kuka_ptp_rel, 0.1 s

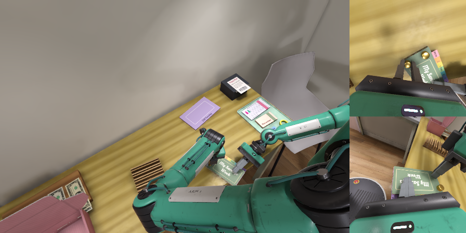R joints 12 26 -66 90 -95 30 -105, 336 63 29, 0 87 -49, 87 24 43, 0. L joints 45 34 -92 97 47 -69 -134, 433 133 31, 1 -1 -100, -45 -89 1, 19. Torso joints 845. Base. Camera 134 478 983, 52 -31 -80, -59 -81 -6

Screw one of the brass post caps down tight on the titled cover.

L: GRIP(0.2)
